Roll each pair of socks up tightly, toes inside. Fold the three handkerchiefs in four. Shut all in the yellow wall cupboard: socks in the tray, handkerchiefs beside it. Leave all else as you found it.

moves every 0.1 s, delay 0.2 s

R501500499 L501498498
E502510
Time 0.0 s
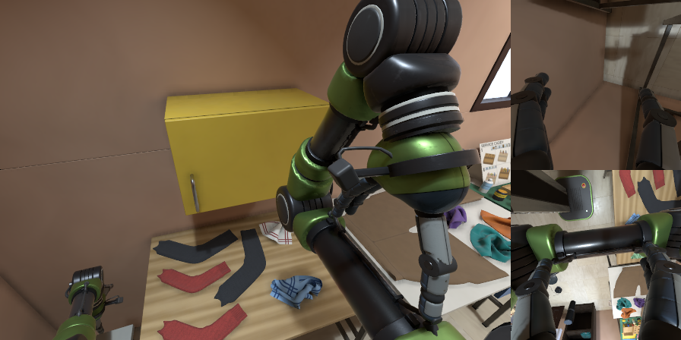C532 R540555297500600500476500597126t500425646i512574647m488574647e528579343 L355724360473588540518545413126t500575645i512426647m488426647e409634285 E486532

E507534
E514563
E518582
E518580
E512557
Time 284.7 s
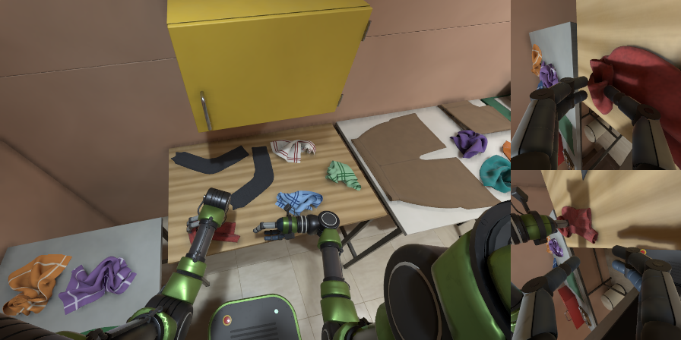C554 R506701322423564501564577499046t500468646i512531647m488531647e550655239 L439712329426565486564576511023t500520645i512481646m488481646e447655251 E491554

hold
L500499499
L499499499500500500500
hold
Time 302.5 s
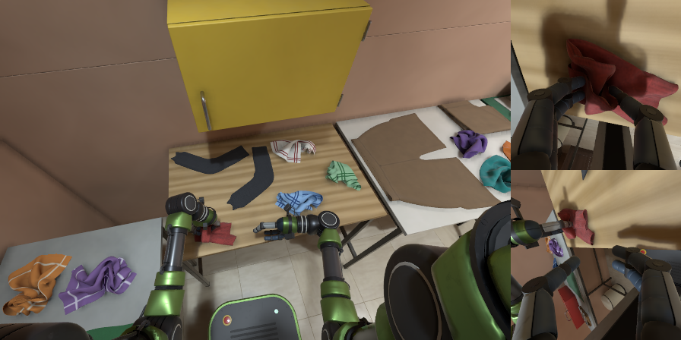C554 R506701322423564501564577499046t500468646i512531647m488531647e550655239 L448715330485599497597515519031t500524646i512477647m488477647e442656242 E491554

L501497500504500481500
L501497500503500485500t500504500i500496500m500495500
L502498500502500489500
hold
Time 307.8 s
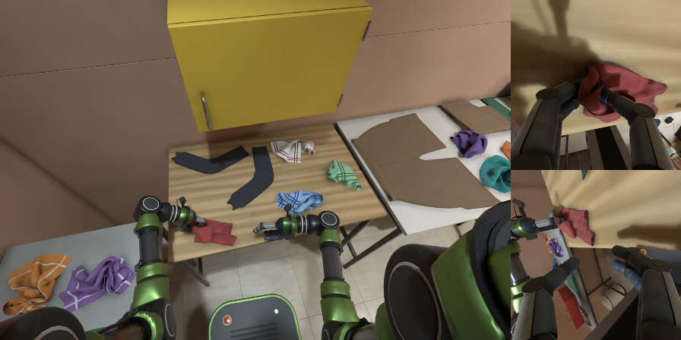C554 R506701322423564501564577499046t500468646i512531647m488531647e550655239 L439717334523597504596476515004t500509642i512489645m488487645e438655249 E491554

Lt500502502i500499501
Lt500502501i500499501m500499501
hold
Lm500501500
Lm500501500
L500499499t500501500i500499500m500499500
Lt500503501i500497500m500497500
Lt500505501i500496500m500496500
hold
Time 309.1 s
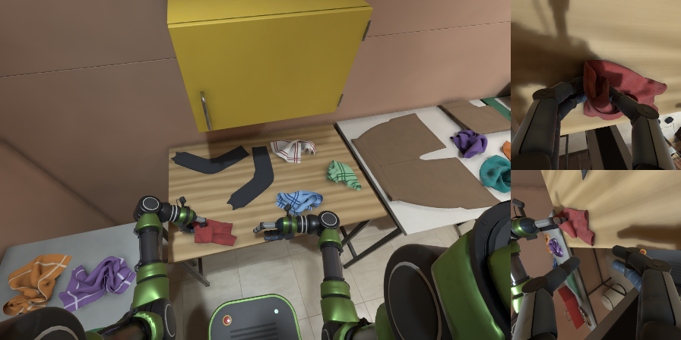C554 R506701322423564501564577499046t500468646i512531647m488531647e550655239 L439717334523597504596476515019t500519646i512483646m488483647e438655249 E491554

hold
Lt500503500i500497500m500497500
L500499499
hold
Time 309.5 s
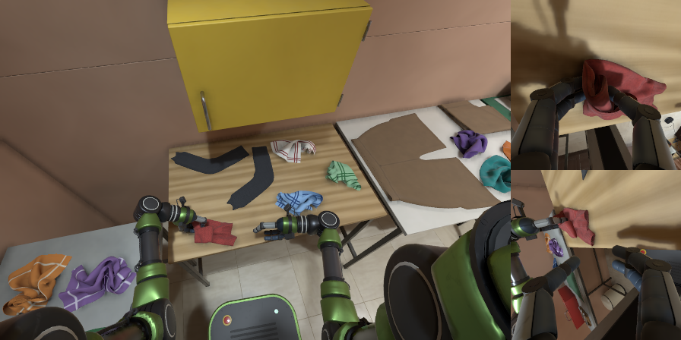C554 R506701322423564501564577499046t500468646i512531647m488531647e550655239 L439717334523597504596477515024t500521646i512480646m488480647e438655248 E491554

hold
Lt500503500i500497500m500497500
L500499500
L500498500
hold
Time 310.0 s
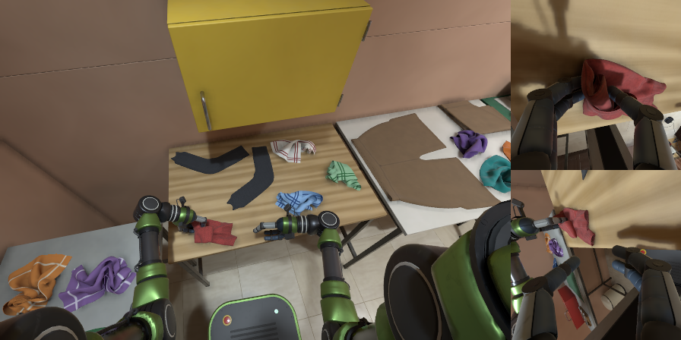C554 R506701322423564501564577499046t500468646i512531647m488531647e550655239 L439717334523597504596476515031t500525646i512477646m488477647e438655248 E491554

L500498499500499499500t500503500i500497500m500497500
L500494498500497499500
L500489498499495499500t500504500i500496500m500496500
L501485498499494499500i500497500m500497500
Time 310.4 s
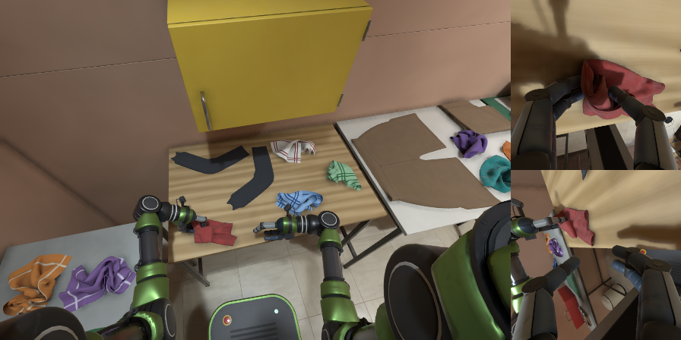C554 R506701322423564501564577499046t500468646i512531647m488531647e550655239 L439716334524597504596476516036t500527646i512474647m488474647e438655249 E491554

L501484498499493499500t500504500i500496500m500496500
L501484498499492498500t500504500i500496500m500496500
L500484498498491498500t500504500i500496500m500496500
L500484498498491498500t500504500i500495500m500495500
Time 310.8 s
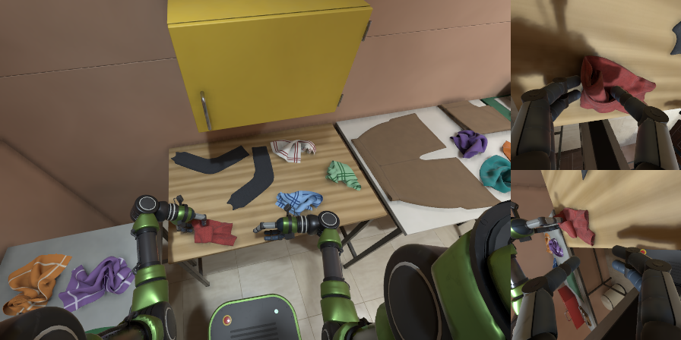C554 R506701322423564501564577499046t500468646i512531647m488531647e550655239 L439712333525597504594475522044t500531646i512470647m488470647e439655247 E491554

L500485498498491498500t500504500
L500487498498491498500t500505500i500494500m500494500
L500489498498490498500t500504500i500496500m500496500
L500492498496487497500t500505500i500494500m500495500
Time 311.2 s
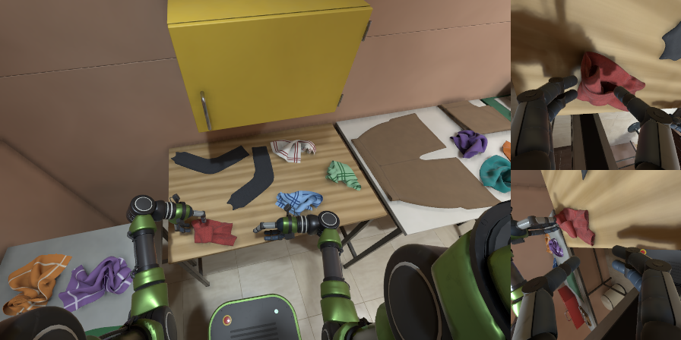C554 R506701322423564501564577499046t500468646i512531647m488531647e550655239 L439707333526596505591474533054t500536646i512465647m488465647e439656244 E491554

L500494498495484496500t500504500m500496500
L499496497494482495500t500505500i500495500m500495500
L498496497493480494500t500504500i500496500m500495500
L498497496493479494500t500505500i500495500m500495500
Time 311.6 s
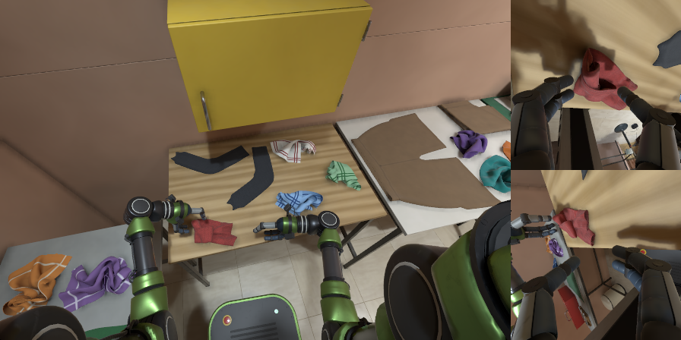C554 R506701322423564501564577499046t500468646i512531647m488531647e550655239 L439704333529596504584472547065t500541646i512460647m488460647e440656242 E491554

L497497496492479494500t500505500i500496500m500495500
L497497496492479494500t500505500i500495500m500495500
L497497496492479494500t500505500i500495500m500495500
L497498496493479494500t500505500i500495500m500495500
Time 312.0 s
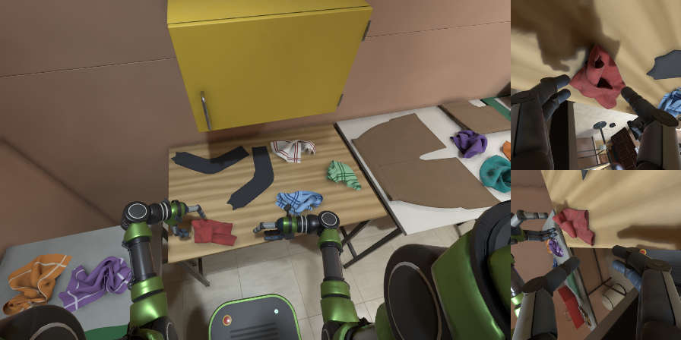C554 R506701322423564501564577499046t500468646i512531647m488531647e550655239 L438703332535594504568472568075t500547646i512455647m488454647e441656239 E491554

L497498497493479495500t500505500i500495500m500495500
L497498497493479495500t500505500i500495500m500495500
L497498497492479495500t500505500i500495500m500495500
L498499497493479494500t500504500i500495500m500496500
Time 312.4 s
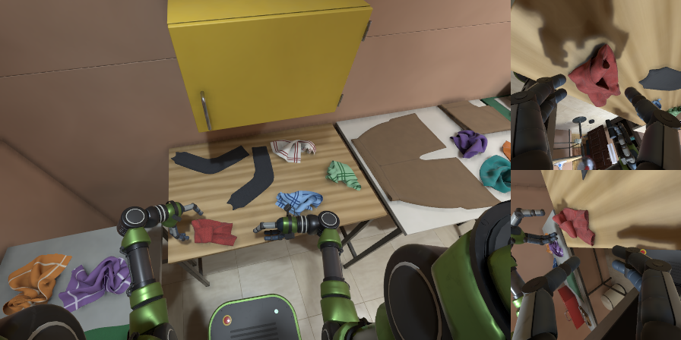C554 R506701322423564501564577499046t500468646i512531647m488531647e550655239 L437703331540591504548475584087t500553646i512449647m488449647e443656236 E491554

L498499497493480494500t500505500i500494500m500495500
L499500497493480495500i500496500
L500500499492481495500t500505500i500495500m500495500
L501504499492481496500
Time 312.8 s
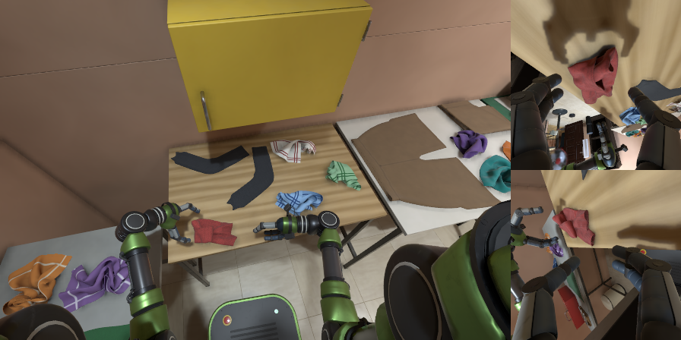C554 R506701322423564501564577499046t500468646i512531647m488531647e550655239 L436703330545589507525480595098t500558646i512443647m488443647e444656232 E491554

L502508499491482496500t500505500i500495500m500495500
L502513499491483497500
L502516500491484497500t500504500i500496500m500496500
L503519500493486497500
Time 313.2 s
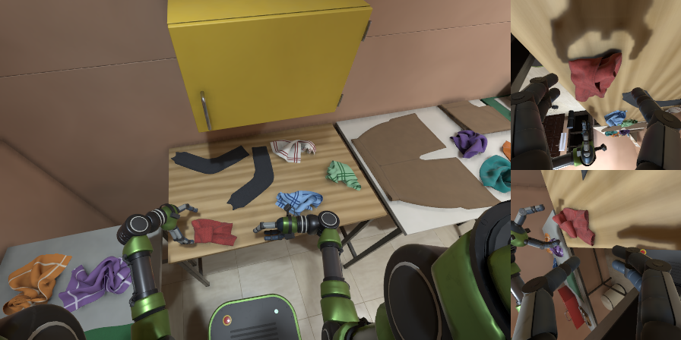C554 R506701322423564501564577499046t500468646i512531647m488531647e550655239 L437704330548587508503489599109t500564646i512438647m488438647e445656230 E491554

L504522500494488498500i500498500m500497500
L505527499
L505528499
L504521499
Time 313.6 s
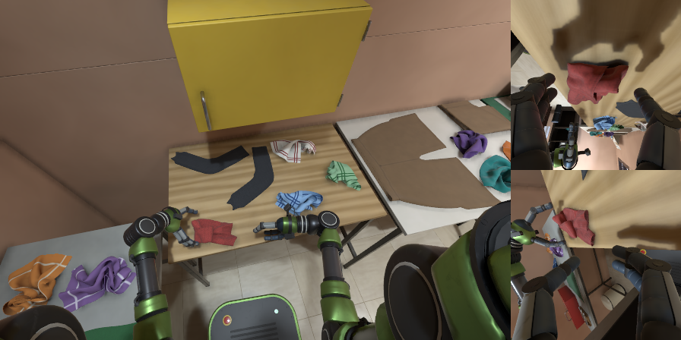C554 R506701322423564501564577499046t500468646i512531647m488531647e550655239 L438711330550586508487498599115t500567646i512434647m488434647e446656229 E491554

hold
hold
hold
hold
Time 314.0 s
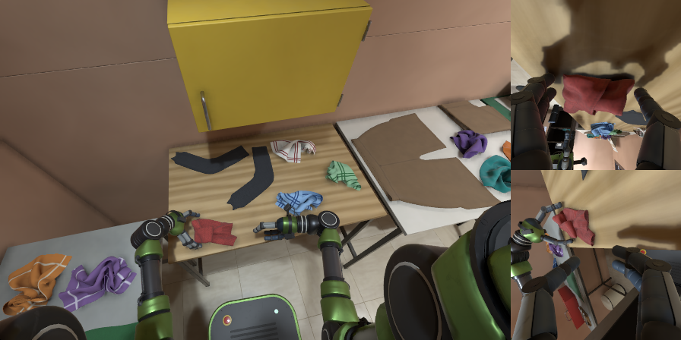C554 R506701322423564501564577499046t500468646i512531647m488531647e550655239 L439717331550586508486499599116t500567646i512434647m488434647e445656229 E491554

Lt500498500i500501500m500501500
L499499498t500490502i500508502m500507502
Lt500477503i500517503m500517503
L498499498t500473502i500522503m500521503
L498499498t500469498i500528501m500525500
Lt500477496i500526499m500520498
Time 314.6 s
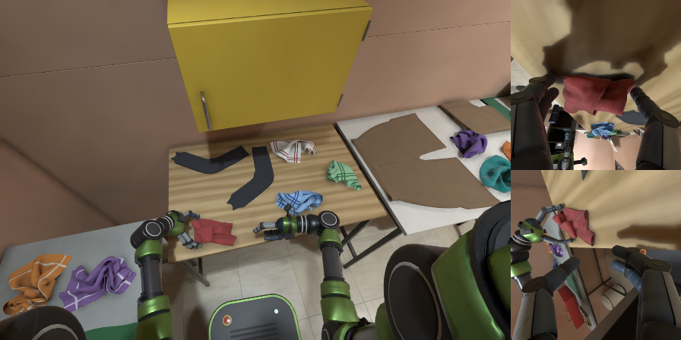C554 R506701322423564501564577499046t500468646i512531647m488531647e550655239 L439717330550586508486499599101t500557648i512438648m488440649e445656229 E491554

L498500499t500519497i500495497m500489496
L498500498i500484497m500482498
Li500478497
Li500488498
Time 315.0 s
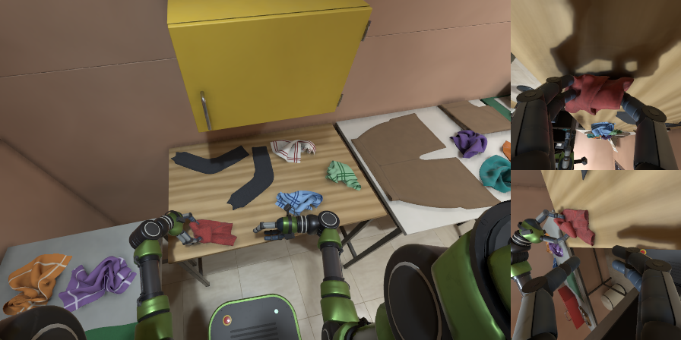C554 R506701322423564501564577499046t500468646i512531647m488531647e550655239 L438717330550587508486499599054t500532646i512460648m488462648e445656229 E491554

Li500498500
Lt500499500i500505501m500501500
Lt500495500i500506501m500502500
Lt500498500
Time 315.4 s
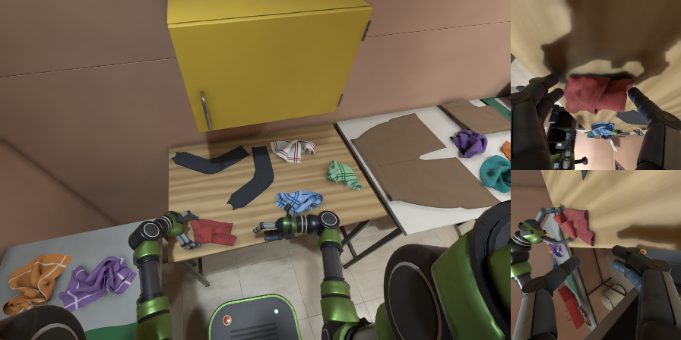C554 R506701322423564501564577499046t500468646i512531647m488531647e550655239 L438717329550586508486499599097t500557645i512440646m488444647e446656229 E491554

Lt500494501i500505501m500504500
Lt500499500i500503500m500503500
L501499498t500496500m500501500
Lt500499500i500502500m500502500
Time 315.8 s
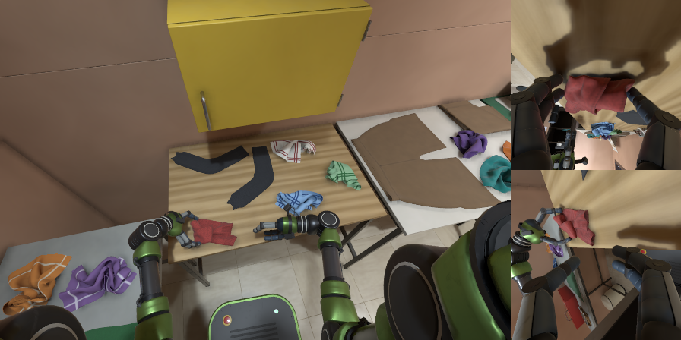C554 R506701322423564501564577499046t500468646i512531647m488531647e550655239 L438717330550586508486499599090t500553646i512446647m488446647e446656229 E491554

Lt500496500i500503500m500503500
L500499498t500490500i500508500m500508500
Lt500500499i500500499m500499500
L500499497t500493500i500506500m500506500
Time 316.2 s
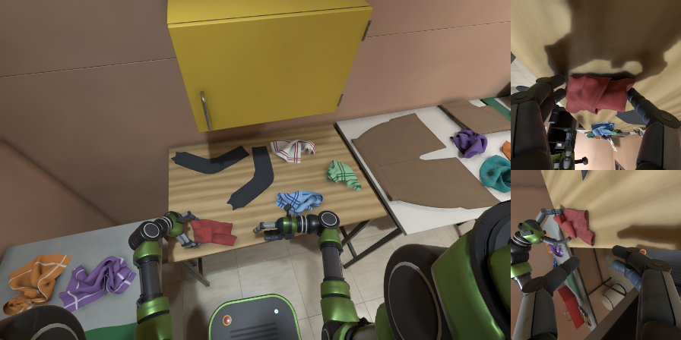C554 R506701322423564501564577499046t500468646i512531647m488531647e550655239 L438717329549586508486499599084t500550646i512449647m488449647e446656228 E491554

Lt500504500i500499500m500500499
Lt500498500i500502500
Lt500502500i500501500m500501500
L501500498t500498500m500502500
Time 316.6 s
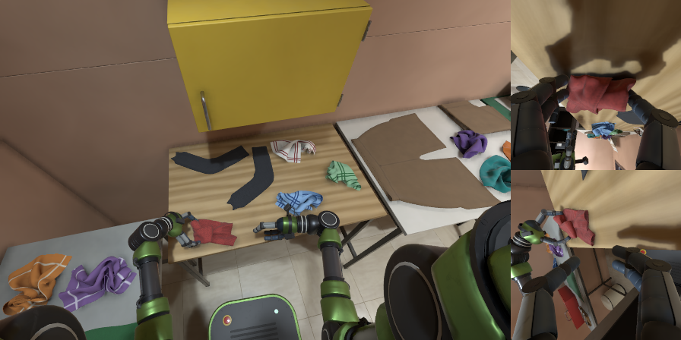C554 R506701322423564501564577499046t500468646i512531647m488531647e550655239 L438717329550586508486499599073t500544646i512454647m488454647e446656228 E491554

Lt500492499i500506500m500507500
Lt500497500i500502500m500502500
Lt500491499i500507500m500507500
L500499499t500503500i500499500m500499500
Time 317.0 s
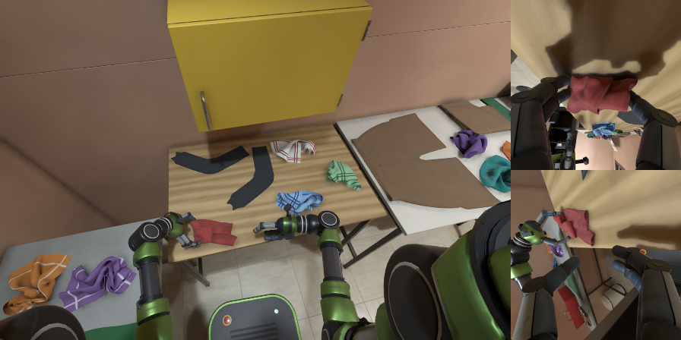C554 R506701322423564501564577499046t500468646i512531647m488531647e550655239 L438717329550586508486499599068t500541645i512457647m488457646e446656228 E491554

Lt500504500i500499500m500499500
hold
hold
hold
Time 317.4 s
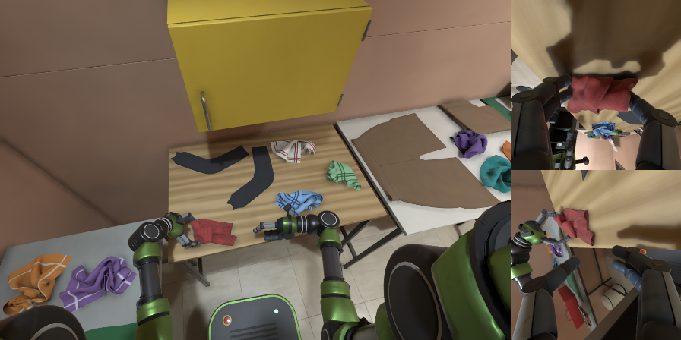C554 R506701322423564501564577499046t500468646i512531647m488531647e550655239 L438717329550586508486499599068t500542645i512458647m488458646e446656228 E491554

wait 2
Lt500497500i500502500m500502500
Lt500493500i500505500m500505500
L500499498t500498500i500502500m500502500
Lt500490499i500508499m500508499
Lt500498500i500503500m500503500
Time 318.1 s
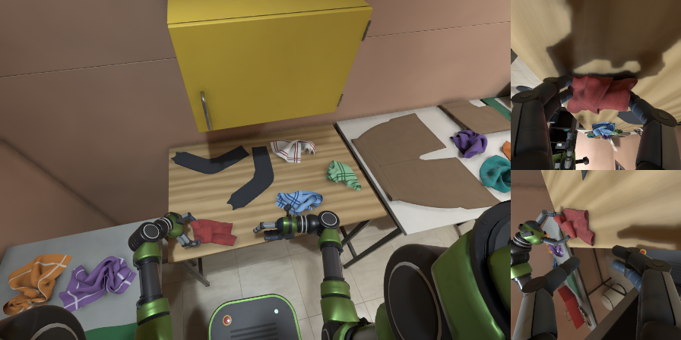C554 R506701322423564501564577499046t500468646i512531647m488531647e550655239 L438717329550586508486499599063t500540645i512460647m488460646e446656228 E491554

Lt500494500i500504500m500504500
L500499498t500489498i500509499m500509499
Lt500498500i500502500m500502500
Lt500493499i500507499m500507499
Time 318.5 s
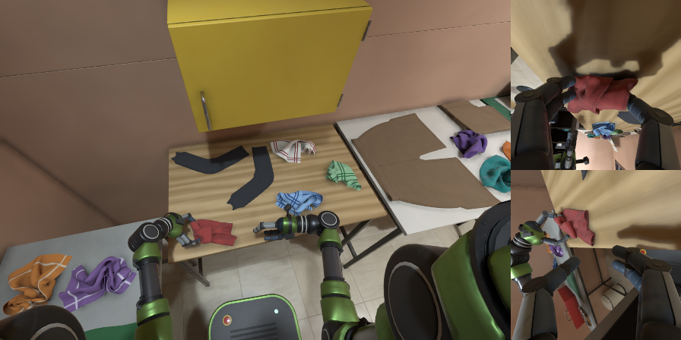C554 R506701322423564501564577499046t500468646i512531647m488531647e550655239 L438717328550586508486499599054t500535645i512464646m488464646e446656227 E491554

Lt500504502i500500501m500499501
L500499499t500503501
Lm500498501
hold
hold
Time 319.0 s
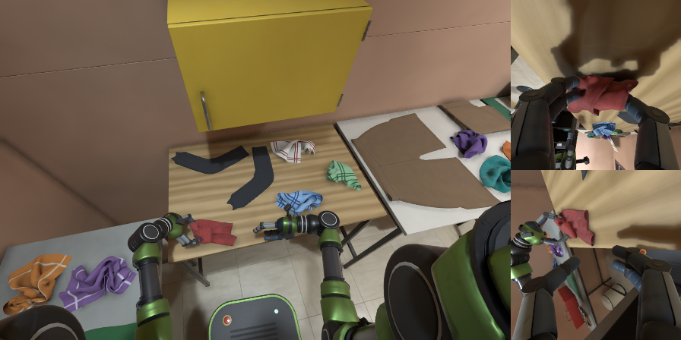C554 R506701322423564501564577499046t500468646i512531647m488531647e550655239 L438717328550586508486499599046t500531645i512469647m488469646e446656227 E491554

L500499499
hold
hold
L500498499
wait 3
Lt500503500i500497500m500497500
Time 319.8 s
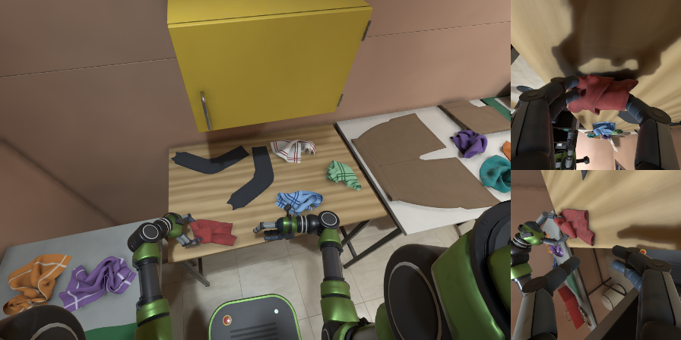C554 R506701322423564501564577499046t500468646i512531647m488531647e550655239 L438716328550586508486499599048t500533645i512468647m488468647e446656227 E491554

hold
hold
hold
L500500500t500503500i500497500m500497500
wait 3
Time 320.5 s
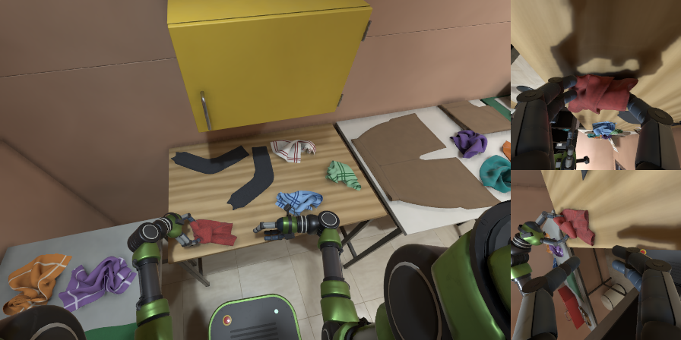C554 R506701322423564501564577499046t500468646i512531647m488531647e550655239 L438716328550586508486499599056t500537645i512464647m488464647e446656227 E491554

L500499499t500503500i500496500m500496500
Lt500503500
L500499500i500497500m500497500
hold
Lt500503500i500497500m500497500
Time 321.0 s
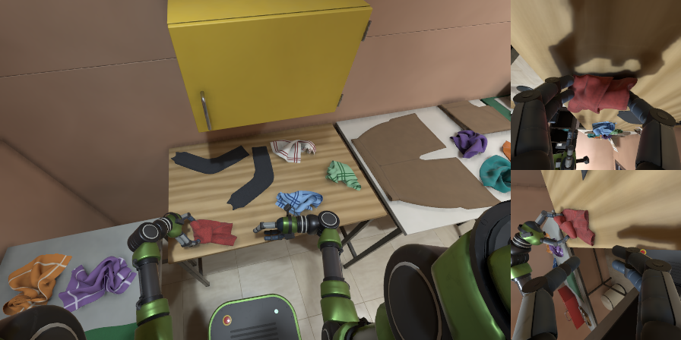C554 R506701322423564501564577499046t500468646i512531647m488531647e550655239 L438716328550586508486499599063t500540645i512460647m488460647e446656227 E491554

Lt500503500
hold
hold
Lt500504500i500496500m500496500
Li500497500
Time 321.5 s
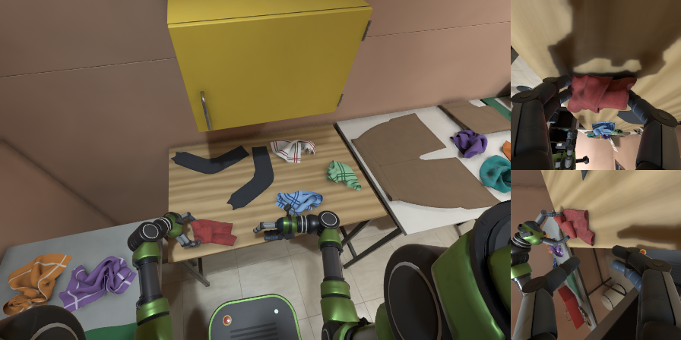C554 R506701322423564501564577499046t500468646i512531647m488531647e550655239 L438716328550586508486499599069t500543645i512458647m488458647e446656228 E491554

Lm500497500
L500499500t500501500m500499500
Lt500503500i500496500m500497500
hold
Li500497500
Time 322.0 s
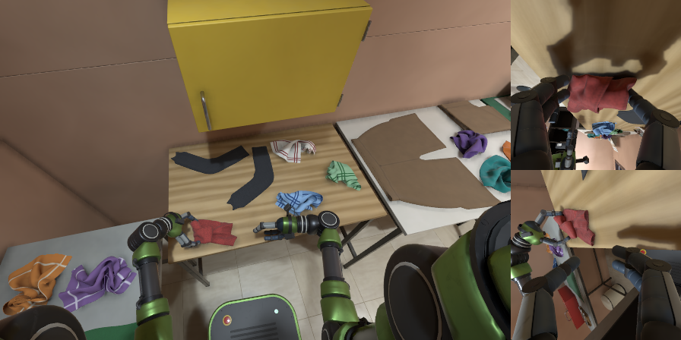C554 R506701322423564501564577499046t500468646i512531647m488531647e550655239 L438716329550586508486499599075t500547645i512455647m488454647e446656228 E491554

hold
R499500499m500499500 Lt500503500i500497500m500497500
R494500499500500499500 Lm500497500
R489499499500500498500t500501500i500498500 L500500500t500504500i500496500m500496500
R484499499500500497500i500499500m500499500 Lt500504500i500496500m500496500
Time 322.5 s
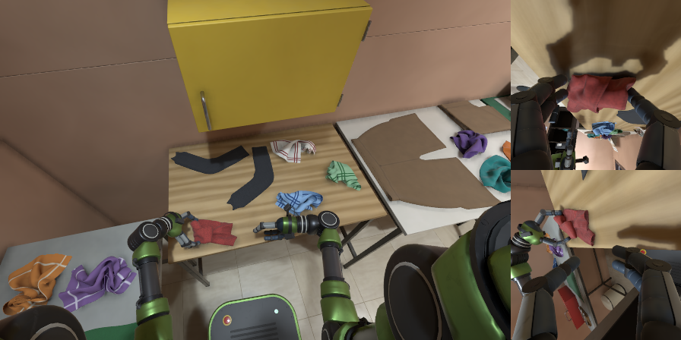C554 R505701322423564501564577499046t500468646i512531647m488531647e550655239 L438716329550586508486499599083t500551645i512451647m488451647e446656228 E491554

R481499499500500496500 L499498500
R480500500500501496500i500499500 L498489499502504502500
R479499500500501496500t500501500i500498500m500499500 L496478499505509504500
R479500500500501496500i500499500 L496471499507513505500
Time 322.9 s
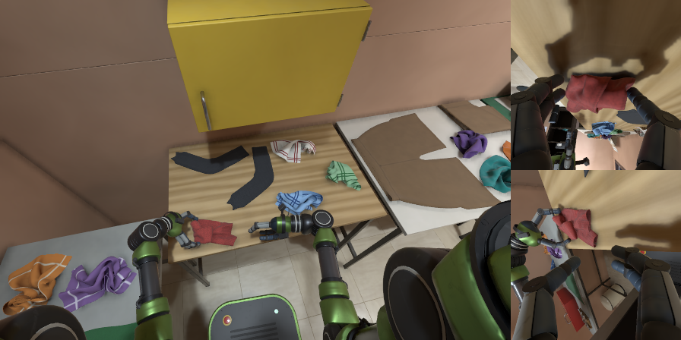C554 R500702322426567501567574498044t500469646i512530647m488530647e551655238 L437716329549586508486499599091t500555645i512447647m488447647e446656228 E491554

R479500499500501496500t500501500i500498500 L496470499507515506500t500499500
R479500499501501496500i500500499m500499500 L497476500507517506500i500501500m500501500
R479499499500501495500t500501500i500499500 L498483501507518507500t500497500i500503500m500502500
R479500499500501495500m500499500 L499489503506519507500t500495500m500504500
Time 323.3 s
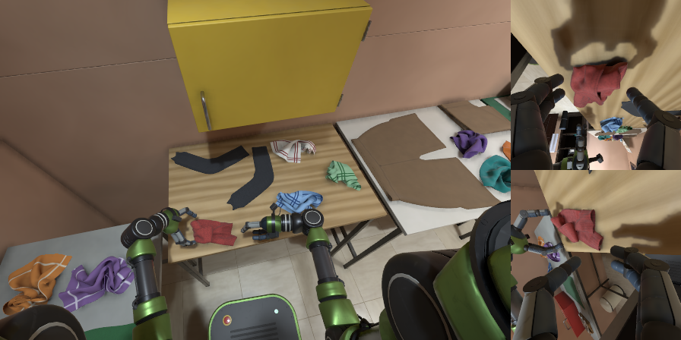C554 R493702322429570501570571498043t500470646i512529647m488530647e553655238 L436707329545589508500491600091t500555645i512446647m488447647e446656228 E491554

R479500499500501495500t500501500i500499500 L500492503506520507500t500497500m500503500
R479501499500500496500m500499500 L501494505506521507500t500495500i500504500m500504500
R480501499500500495500t500501500i500499500 L502495505506522507500t500488500i500510500m500509500
R480501498500501495500m500499500 L503496505506522508500t500498500i500501500m500501500
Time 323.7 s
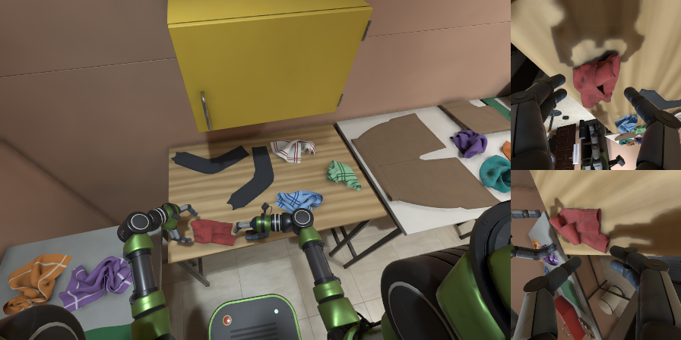C554 R486702322433575502575567497041t500471646i512528647m488529647e555655238 L435704330539592505523485596084t500551645i512449647m488450647e445656231 E491554

R481501498500501495500t500501500i500499500 L503495506506522508500t500492500i500506500m500507500
R481501497500501496500m500499500 L503496505506522508500t500503500i500501500m500501500
R482502497501501496500t500501500i500499500 L502496506506523508500t500499500i500503500m500503500
R482503497m500499500 L502497506506523508500t500501500
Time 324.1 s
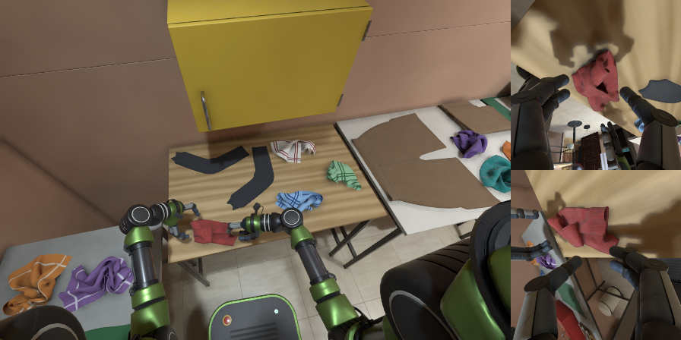C554 R480703322438578502578562496039t500471646i512527647m488528647e556655240 L436703332532595502547482586071t500543646i512455647m488456647e443656235 E491554

R483505496500500498500 L502498505506523508500t500498500i500503500m500503500
R483508496 L502498505506522508500t500495500m500503500
R484511496500500499500m500499500 L502498504506522508500t500497500i500503500m500503500
R485514497 L502499503505522507500t500495500i500504500m500504500
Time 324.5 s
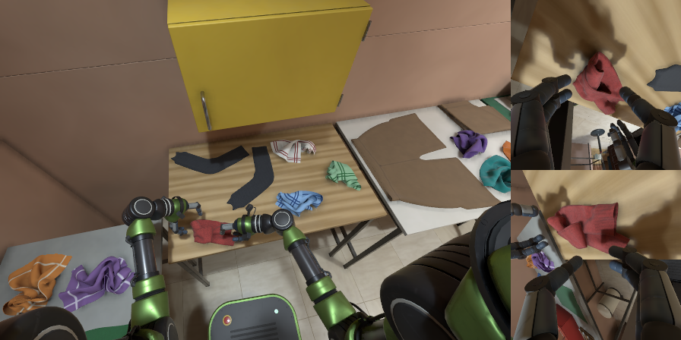C554 R474704321441580503580559496038t500472646i512527647m488527647e557655241 L436702334523597502570482569069t500543646i512457647m488458647e442656239 E491554

R488515497 L501499502504522507500t500489498i500509499m500509499
R491515498 L500500502502521506500t500498500i500501500m500502500
R494515498 L500501502501520506500t500493499i500506499m500506499
R497515499 L501501502501519506500t500503501i500501500m500499500
